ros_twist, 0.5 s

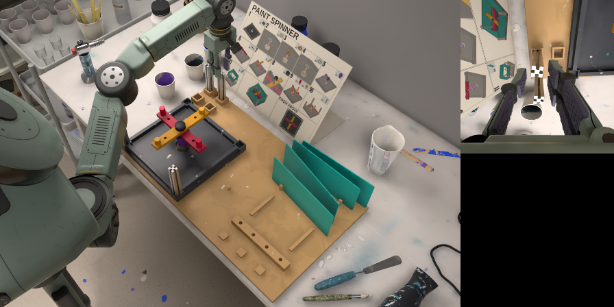R 817 263 166, 0 0 -100, -100 -3 0, 33. Camera 146 -634 1195, 37 48 -80, 78 -62 -1

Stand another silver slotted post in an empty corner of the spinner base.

twist: {linear: {x: 0.001, y: 0.000, z: -0.054}, angular: {x: -0.01, y: 0.01, z: -0.14}}
gripper: {position: 0.033}
